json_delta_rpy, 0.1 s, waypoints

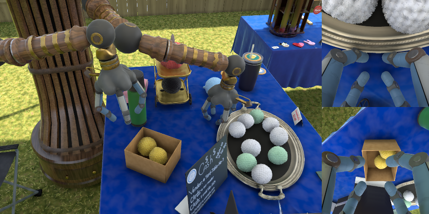R 727 290 232, 13 14 -98, -8 99 14, 65, tips 0 -42 179, 42 0 178, 0 42 178, -42 0 179. L 599 704 22, -11 -9 -99, 99 -5 -10, 45, tips 0 33 179, 33 1 179, 0 -32 178, -32 0 179. Camera 1453 243 844, -75 18 -63, 24 97 0

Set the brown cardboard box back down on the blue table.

{"right": {"position": {"x": 0.1, "y": 0.9, "z": 1.1}, "rotation": {"roll": 0.3, "pitch": 0.0, "yaw": 0.2}, "thumb": {"thumb_x": 0.0, "thumb_y": -0.4, "thumb_z": 0.0}, "index": {"index_x": 0.1, "index_y": 0.0, "index_z": -0.1}, "middle": {"middle_x": 0.0, "middle_y": 0.1, "middle_z": 0.0}, "ring": {"ring_x": -0.1, "ring_y": 0.0, "ring_z": -0.1}}, "left": {"position": {"x": 4.1, "y": 1.3, "z": -2.0}, "rotation": {"roll": -0.2, "pitch": 0.0, "yaw": -0.2}, "thumb": {"thumb_x": 0.0, "thumb_y": 0.0, "thumb_z": 0.4}, "index": {"index_x": 3.0, "index_y": 3.1, "index_z": 0.9}, "middle": {"middle_x": 0.0, "middle_y": -0.4, "middle_z": 0.1}, "ring": {"ring_x": -0.4, "ring_y": 0.0, "ring_z": 0.1}}}
